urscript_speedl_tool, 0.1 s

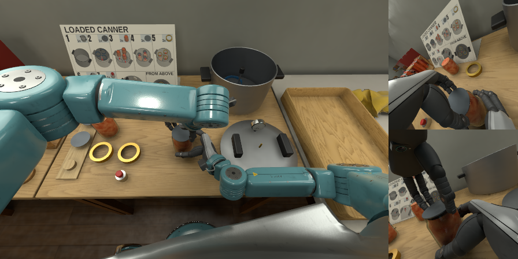R -37 490 280, -84 44 30, 33 0 94, 78, tips 15 -1 125, 24 90 126, 7 95 125. L -40 417 279, 0 100 0, 77 0 -63, 64, tips 15 -6 124, 24 -85 126, 6 -85 126. Base. Camera 1323, 0 82 57, 100 0 0

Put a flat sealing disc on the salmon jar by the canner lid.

speedl(in_tool([0.000, 0.000, 0.000, 0.00, 0.00, 0.00]), a=5) # right
rq_move(112) # right
set_thumb([0.000, 0.036, 0.002]) # right
set_index([0.000, -0.028, 0.001]) # right
set_middle([0.000, -0.035, 0.001]) # right
speedl(in_tool([-0.010, -0.012, -0.057, 0.00, 0.00, 0.00]), a=5) # left
rq_move(71) # left
set_thumb([-0.001, 0.009, 0.000]) # left
set_index([0.000, 0.000, 0.000]) # left
set_middle([0.000, -0.009, 0.000]) # left
set_base([0.000, 0.000, 0.00])
